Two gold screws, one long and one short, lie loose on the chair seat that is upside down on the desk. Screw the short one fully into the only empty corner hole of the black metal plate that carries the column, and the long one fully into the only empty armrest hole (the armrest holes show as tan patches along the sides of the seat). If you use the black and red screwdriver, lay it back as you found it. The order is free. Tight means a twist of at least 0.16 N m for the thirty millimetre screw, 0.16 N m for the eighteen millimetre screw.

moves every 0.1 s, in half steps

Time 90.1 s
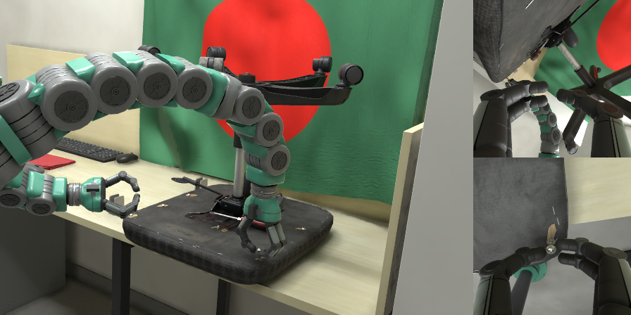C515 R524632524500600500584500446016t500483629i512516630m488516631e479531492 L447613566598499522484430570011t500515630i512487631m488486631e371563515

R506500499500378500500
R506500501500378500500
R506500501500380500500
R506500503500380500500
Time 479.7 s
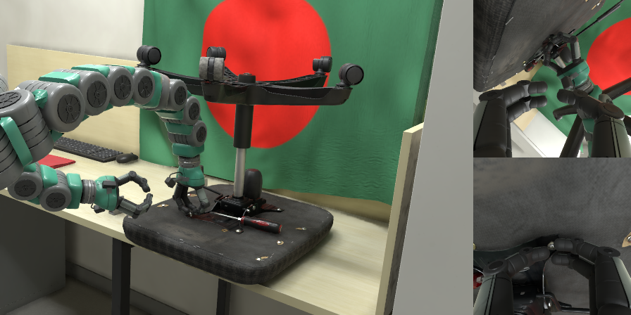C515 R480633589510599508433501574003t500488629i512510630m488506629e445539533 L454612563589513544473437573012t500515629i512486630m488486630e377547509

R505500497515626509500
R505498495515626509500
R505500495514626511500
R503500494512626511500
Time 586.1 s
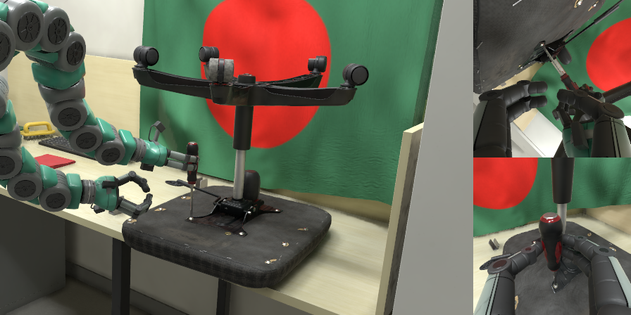C515 R477592579578526556558501419025t500479644i512522646m488521646e413520508 L454612564589513544473437573012t500515629i512486630m488486630e378547508

R506486501502492500500
R508486502502478498500
R508490500500464498500e548488452
R509494498500454500500e555490447
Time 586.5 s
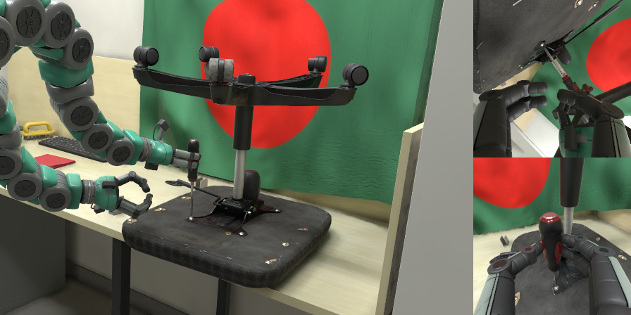C515 R477590579567526569572501430025t500479644i512522646m488521646e418518502 L454612564589513544473437573012t500515629i512486630m488486630e378547508

R511496496500448500500e563492447
R511500494500446500500e575498447
R511500494500444500500e583502451
R511498496500444500500e583506459
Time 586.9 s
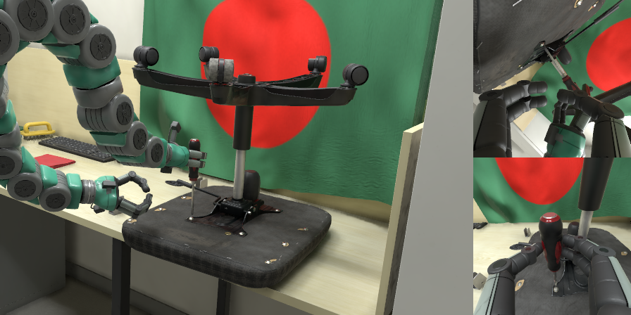C515 R479590579538525589592501461025t500479644i512522646m488521646e432517492 L454612564589513544473437573012t500515629i512486630m488486630e378547508

R511498496500442500500e583512469
R511500498500440502500e595518473
R510500500502438502500e606526478
R511502498502438500500e605534486
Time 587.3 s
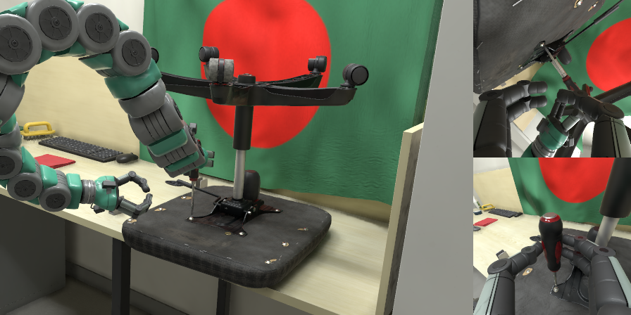C515 R480590579499526597600501500025t500479644i512522646m488521646e450520487 L454612564589513544473437573012t500515629i512486630m488486630e378547508

R508500500502438500500e604540489
R508504502500440502500e612548489
R507500503502442500500e612550489
R510502502502448500500e605556494
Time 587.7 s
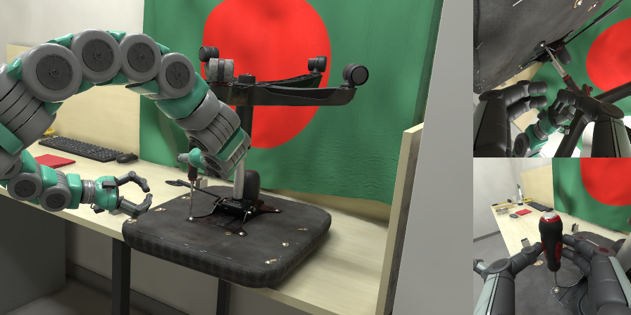C515 R480590579461526588592501540025t500479644i512522646m488521646e471528485 L454612564589513544472437573012t500515629i512486630m488486630e378547508

R510502502502452500500
R510502502502454500500
R507504503500458500500
R504506503500470500500
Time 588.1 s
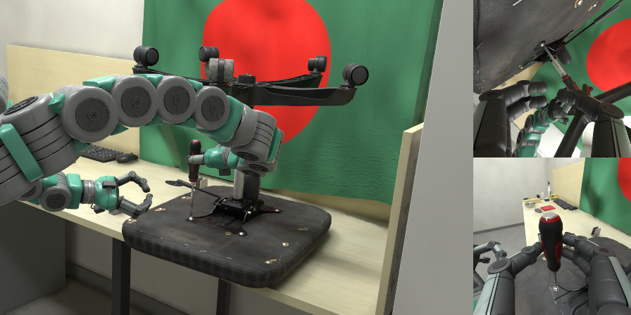C515 R481590579436527572575501566025t500479644i512522646m488521646e488541487 L454612564589513544472437573012t500515629i512486630m488486630e378547508

hold
hold
R500498500502500502500
R500498500
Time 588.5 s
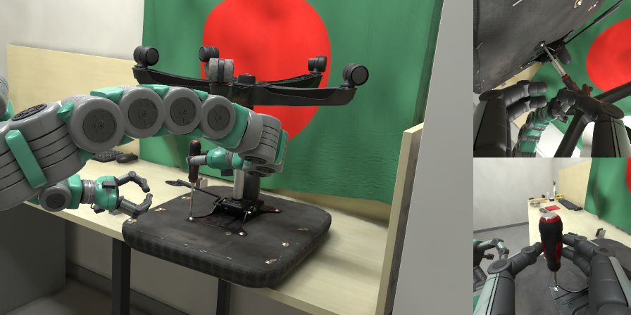C515 R482591579434526570573502568025t500479644i512522646m488521646e491545488 L454612564589513544473437573012t500515629i512486630m488486630e378547508

hold
hold
R503500496
hold
hold
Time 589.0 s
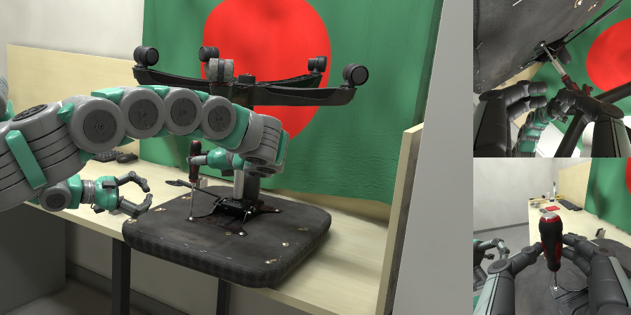C515 R482591579434525570573502568025t500479644i512522646m488521646e491545487 L454612564589513544473437573012t500515629i512486630m488486630e378547508

hold
hold
R500500498
R502502498
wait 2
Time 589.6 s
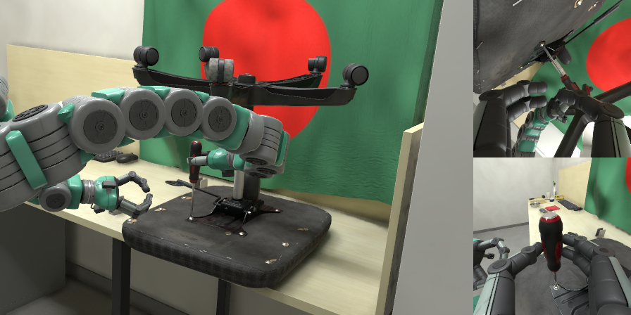C515 R482591579434525570573502568025t500479644i512522646m488521646e491546487 L454612564589513544473437573012t500515629i512486630m488486630e378547508

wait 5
R502500498
hold
hold
hold
hold
R500502500
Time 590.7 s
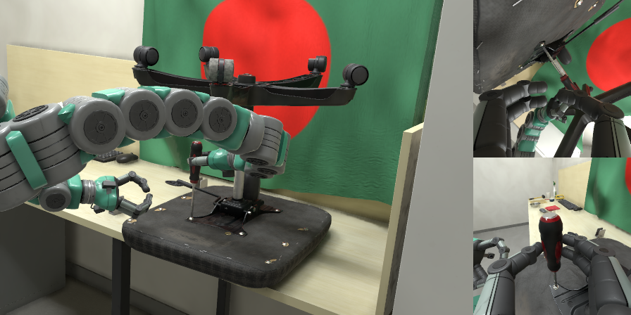C515 R483591578434525570573502568025t500479644i512522646m488521646e491546487 L454612564589513544473437573012t500515629i512486630m488486630e378547508

hold
R500502500
R500502500
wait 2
R500498500
R498496500
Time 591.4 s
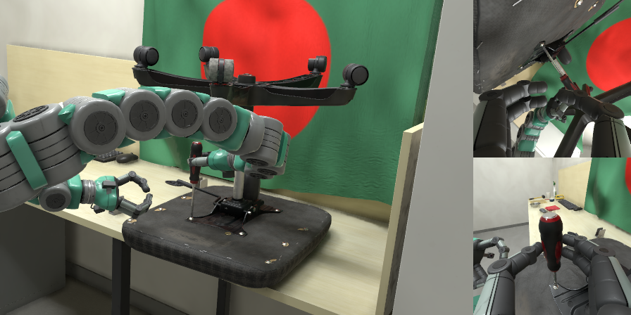C515 R483591578434525570573502568025t500479644i512522646m488521646e491546487 L454612564589513544473437573012t500515629i512486630m488486630e378547508

hold
hold
hold
R502498502
hold
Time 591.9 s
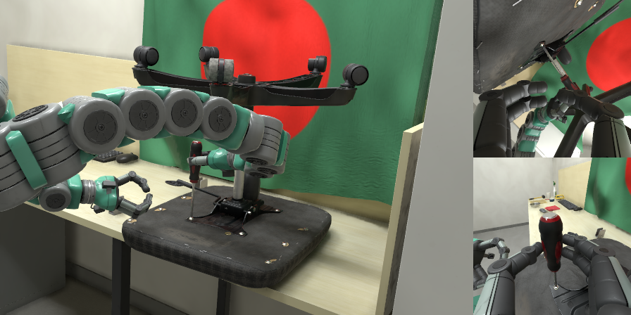C515 R483591579434525570573502568025t500479644i512522646m488521646e491546487 L454612564589513544473437573012t500515629i512486630m488486630e378547508

hold
hold
hold
R500502500
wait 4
R498500498
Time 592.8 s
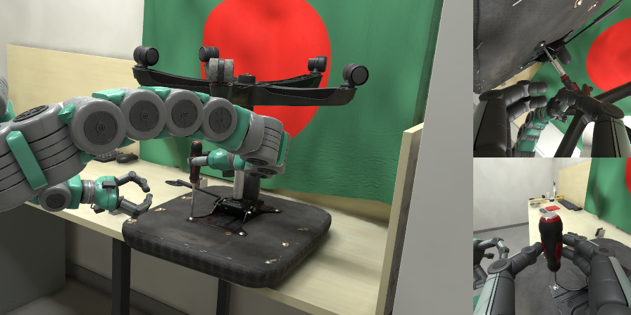C515 R483591579434525570573502568025t500479644i512522646m488521646e491546487 L454612564589513544473437573012t500515629i512486630m488486630e378547508

hold
hold
hold
R500498502
hold
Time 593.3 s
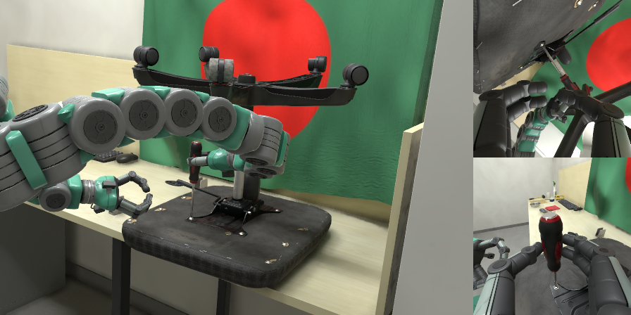C515 R482591578434525570573502568025t500479644i512522646m488521646e491546487 L454612564589513544473437573012t500515629i512486630m488486630e378547508

R502498500t500527487m500477490
hold
hold
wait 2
R498502500
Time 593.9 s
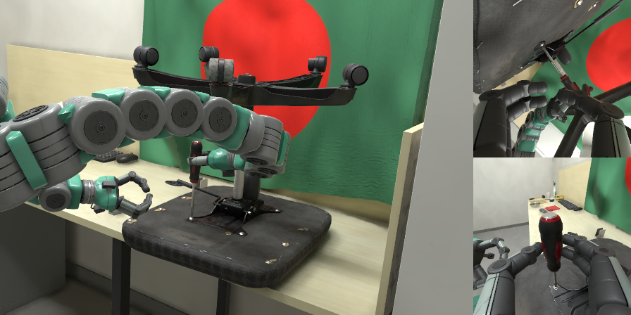C515 R483591579434525570573502568025t500479644i512521646m488521646e491546487 L454612564589513544473437573012t500515629i512486630m488486630e378547508

R498504500
R500504500
hold
hold
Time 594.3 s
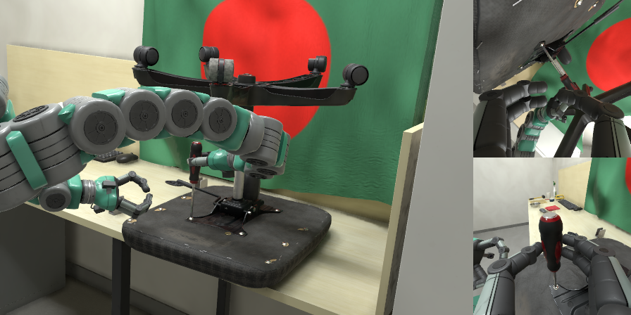C515 R483592579434525570573502568025t500479644i512521646m488521646e491546487 L454612564589513544473437573012t500515629i512486630m488486630e378547508

hold
R500498500
R500496500
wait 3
R500500502
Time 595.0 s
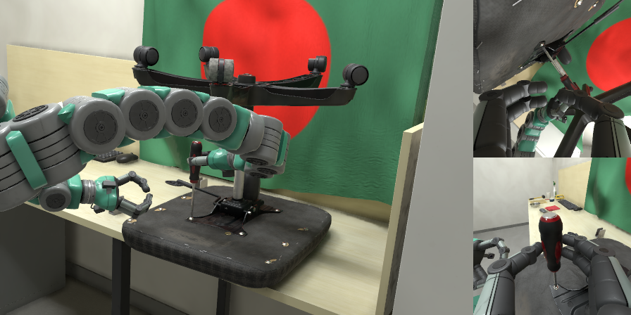C515 R483591579434525570573502568025t500479644i512521646m488521646e491546487 L454612564589513544473437573012t500515629i512486630m488486630e378547508

hold
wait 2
R498498502
hold
hold
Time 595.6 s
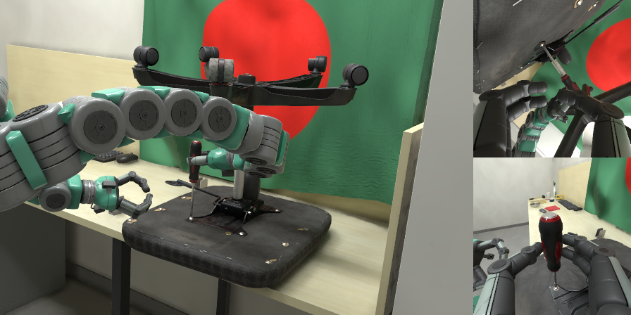C515 R482591579434525570573502568025t500479644i512521646m488521646e491546487 L454612564589513544473437573012t500515629i512486630m488486630e378547508

hold
R502500498
hold
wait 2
R500502500
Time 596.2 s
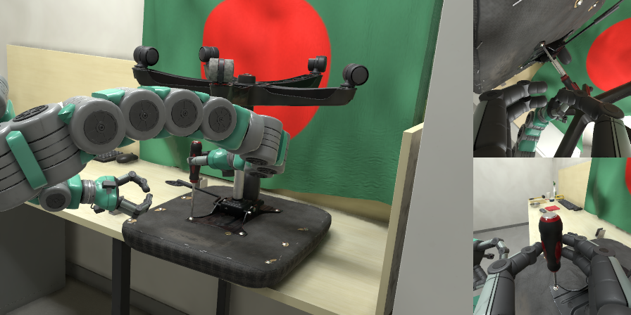C515 R482591579434525570573502568025t500479644i512521646m488521646e491546487 L454612564589513544473437573012t500515629i512486630m488486630e378547508

R500504500
R500504498
R500504498
R500502500
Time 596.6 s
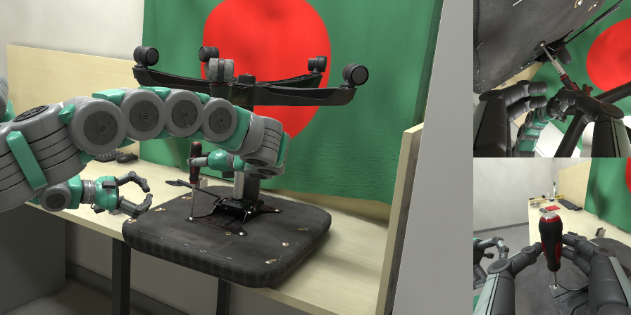C515 R483592579434525570573502568025t500479644i512521646m488521646e491546487 L454612564589513544473437573012t500515629i512486630m488486630e378547508

hold
hold
hold
R500502500500502500500
R500502498500504500500
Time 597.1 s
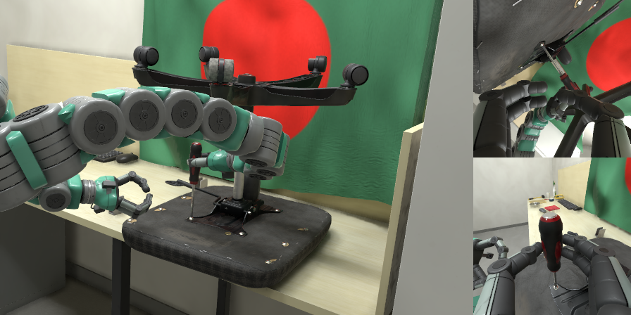C515 R482592579434525571574502568025t500479644i512521646m488521646e491546487 L454612564589513544473437573012t500515629i512486630m488486630e378547508

R498502498500510500500
R498502500500518500500
R496502499500524498500
R494502497498530500500
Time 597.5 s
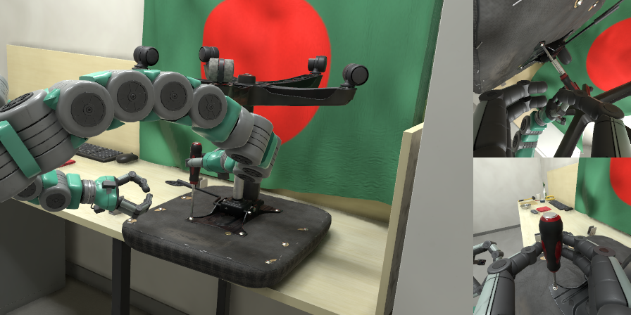C515 R482592579442525578580501559025t500479644i512522646m488521646e486540486 L454612564589513544473437573012t500515629i512486630m488486630e378547508

R493502495498536500500
R491502496500542500500
R493500497500548498500
R490500498498552498500e434452473
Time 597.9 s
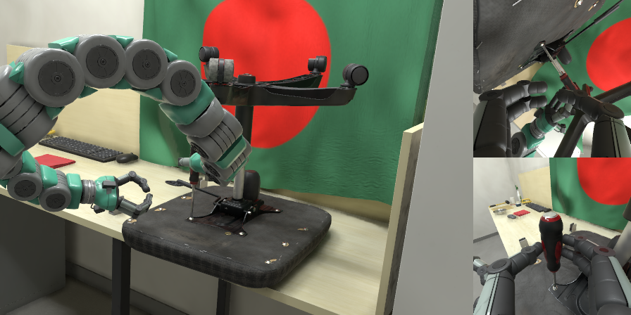C515 R482592578467524591594501534025t500479644i512522646m488521646e474530483 L454612564589512544473437573012t500515629i512486630m488486630e378547508

R490498498498554500500
R488500500500556500500
R485500501498554500500
R485500501498548500500
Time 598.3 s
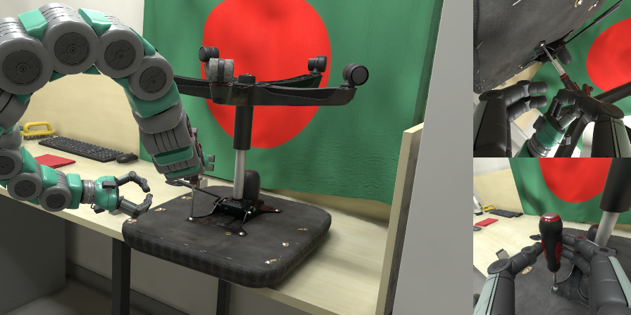C515 R480592578508525597600502491025t500479644i512521646m488521646e463525475 L454612564589513544473437573012t500515629i512486630m488486630e378547508

R487500504498546500500
R489502504498544500500
R491502504498544500500
R497502506500546500500
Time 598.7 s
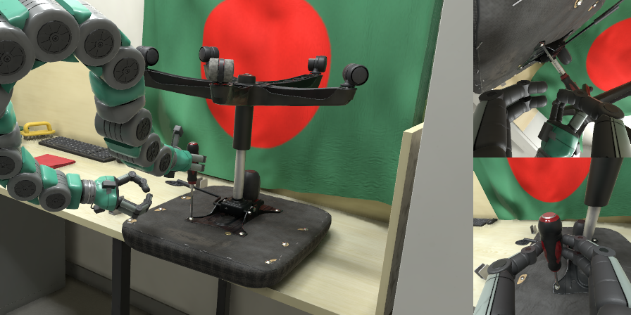C515 R478592578537526589592502462025t500479644i512521646m488521646e449521481 L454612564589513544473437573012t500515629i512486630m488486630e378547508

R497502506500550500500
R497502506500550500500
R495502507498548500500
R497502507500544500500
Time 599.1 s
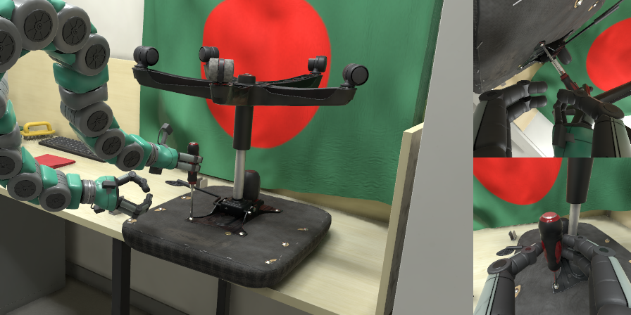C515 R477592579564526573575501434025t500479644i512521646m488521646e428519496 L454612564589513544473437573012t500515629i512486630m488486630e378547508

R497502507500540498500
R499502506500534498500
R498502508500526500500
R501500506500518500500
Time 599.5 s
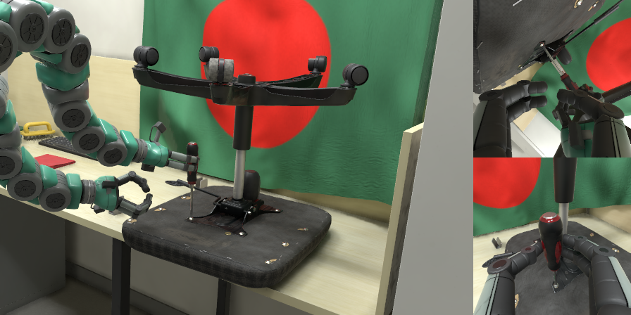C515 R477592579577526558560501420025t500479644i512521646m488521646e416520506 L454612564589513544473437573012t500515629i512486630m488486630e378547508

hold
R504496503502502498500
R506490501502498498500
R508488502502488498500
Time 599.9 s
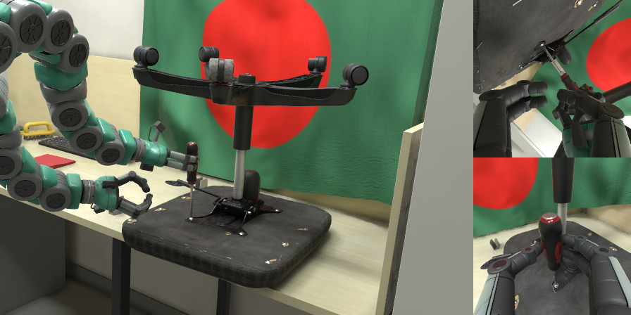C515 R477592579578526557559501419025t500479644i512521646m488521646e415520507 L454612564589513544473437573012t500515629i512486630m488486630e378547508

R510486500502476498500
R511490498500462500500
R511492496500452500500e564488441
R511494494502448500500e568492444
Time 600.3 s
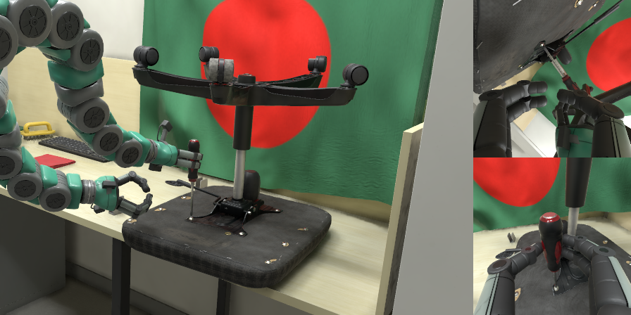C515 R478590579563526574576501435025t500479644i512521646m488521646e425518497 L454612563589513544473437573012t500515629i512486630m488486630e378547508

R511498494500446500500e573496447
R511498496500446500500e583500451
R511498496500446500500e583504459
R513498496500444500500e581510471
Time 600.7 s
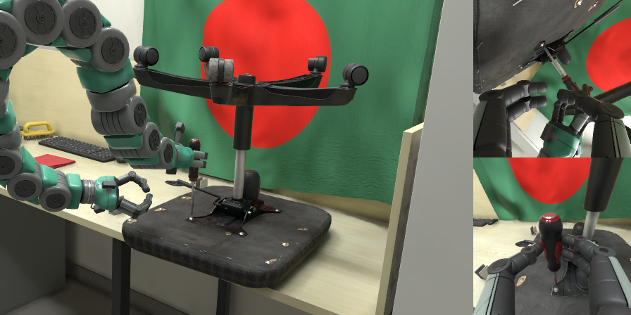C515 R479590579532525591594501466025t500479644i512521646m488521646e439517488 L454612564589513544473437573012t500515629i512486630m488486630e378547508

R513500496500440500500e585518482
R513500498500438500500e594526488
R511500498502438502500e598534490
R513502498500440502500
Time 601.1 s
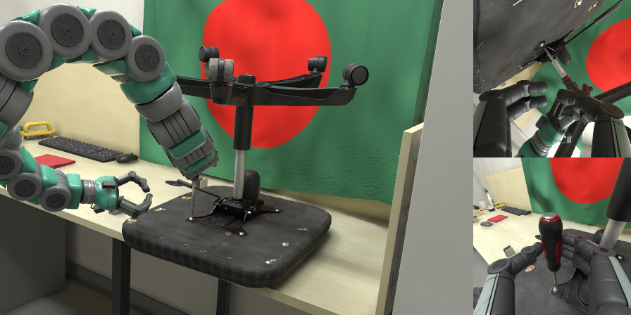C515 R481590578493526596600501507025t500479644i512521646m488521646e457522485 L454612564589513544473437573012t500515629i512486630m488486630e378547508

R508504502500440500500e605550496
R506502503502442500500e607554492
R510502502502448500500e603560493
R512504500502452500500e593564502
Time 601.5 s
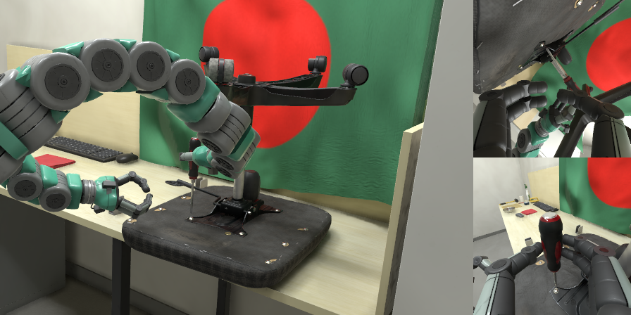C515 R480587580457525587589501545025t500479644i512521646m488521646e476530484 L454612564589513544472437573012t500515629i512486630m488486630e378547508

R513514498500450500500e589582513
R527542489496448499500e593610524 L500500500
R527540487494460499500
L500500500
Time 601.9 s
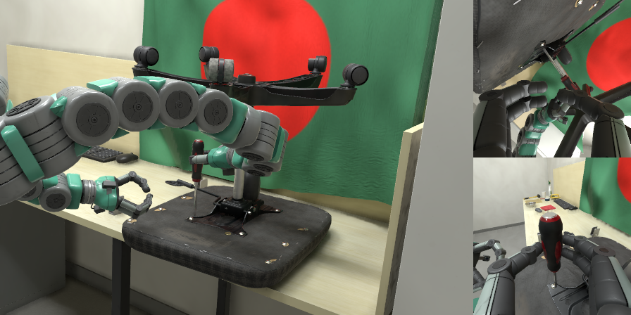C515 R483591579435527571574502567025t500479644i512521646m488521646e489542487 L454612564589513544473437573012t500515629i512486630m488486630e378547508

R492506498502488502500
L500498500
R500500498
hold
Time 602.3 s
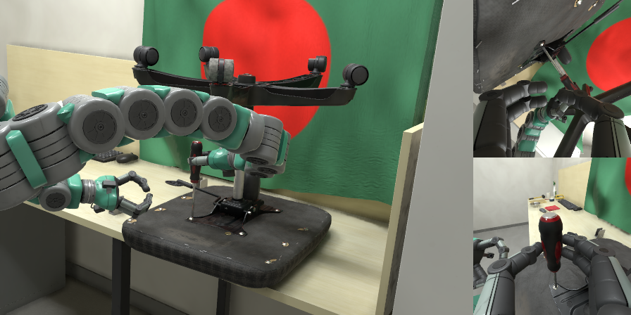C515 R483591579434526570573501568025t500479644i512521646m488521646e491545487 L454612563589513544473437573012t500515629i512486630m488486630e378547508

R498500502
R498502500 L500500500
hold
hold
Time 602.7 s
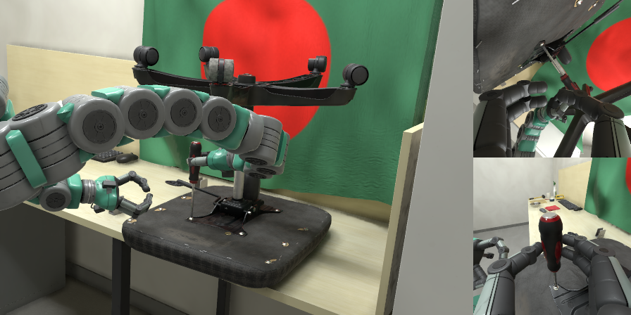C515 R482591579434525570573501568025t500479644i512521646m488521646e491546487 L454612563589513544473437573012t500515629i512486630m488486630e378547508

hold
hold
hold
R500502500
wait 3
R500498500
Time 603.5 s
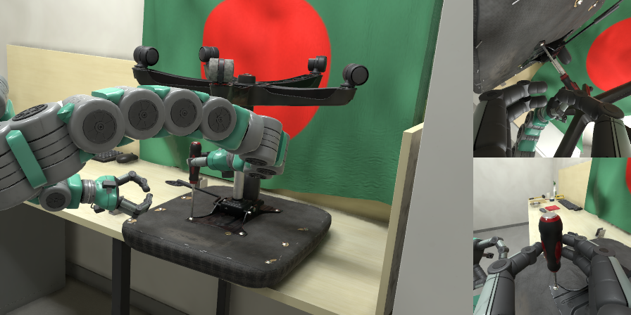C515 R482592579434525570573501568025t500479644i512521646m488521646e491546488 L454612563589513544473437573012t500515629i512486630m488486630e378547508

R500494500
hold
hold
hold
R500502500
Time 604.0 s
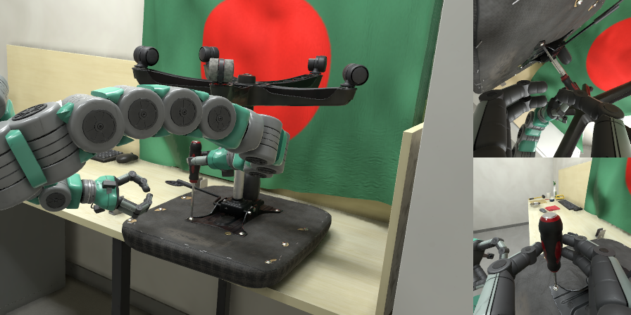C515 R482591579434525570573501568025t500479644i512521646m488521646e491545487 L454612563589513544473437573012t500515629i512486630m488486630e378547508

R500504500
R500504500
R500504500
hold
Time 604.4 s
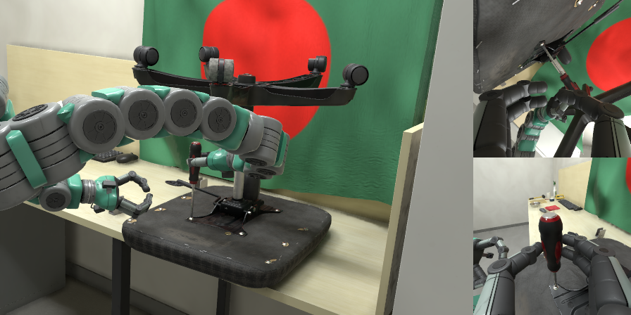C515 R482592579434525570573501568025t500479644i512521646m488521646e491546488 L454612563589513544473437573012t500515629i512486630m488486630e378547508

hold
hold
R500500500500502500500
R498502498500504500500
R498502498500510500500
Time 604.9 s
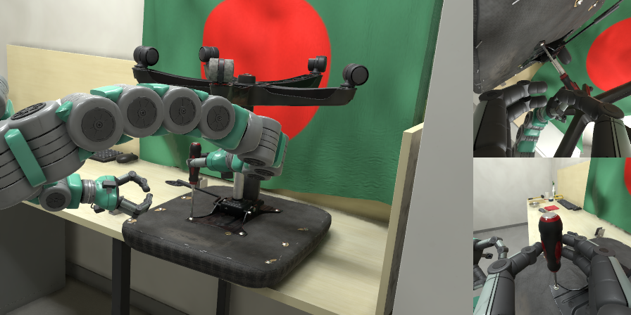C515 R482592579434525571574501567025t500479644i512521646m488521646e491545487 L454612563589513544473437573012t500515629i512486630m488486630e378547508

R498500498500518500500
R496500499500526500500
R494500497498530500500
R495500495498536500500
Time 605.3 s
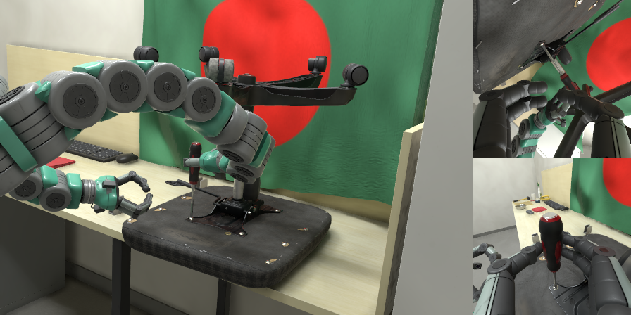C515 R482592578449525582585502552025t500479644i512521646m488521646e484537485 L454612563589513544473437573012t500515629i512486630m488486630e378547508

R493500497500542500500
R493500497500548498500
R490500498498550500500
R490498498498554500500
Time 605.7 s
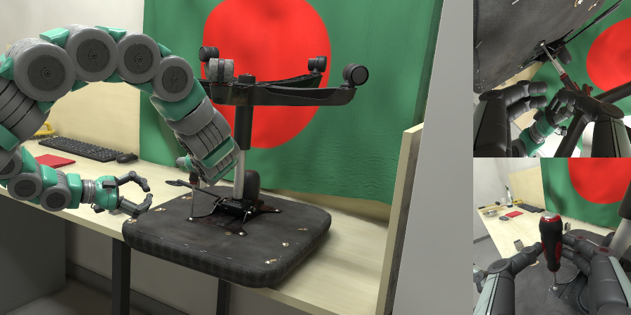C515 R481592578480525595598502520025t500479644i512521646m488521646e471527481 L454612563589513544473437573012t500515629i512486630m488486630e378547508

R490498500500556500500
R486500499498554500500
R485500501498550500500
R487500504498546500500
